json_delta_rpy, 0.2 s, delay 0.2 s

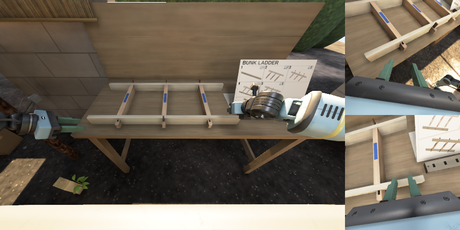R 589 -306 116, 64 0 -77, 0 -100 0, 28. L 476 394 144, 49 -51 -71, -71 -70 1, 46. Base. Head 0 48. Camera 183 0 532, 67 0 -74, 0 -100 0

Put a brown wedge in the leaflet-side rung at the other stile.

{"right": {"position": {"x": 3.4, "y": -47.5, "z": -3.1}, "rotation": {"roll": 0.0, "pitch": 0.9, "yaw": 0.0}}}
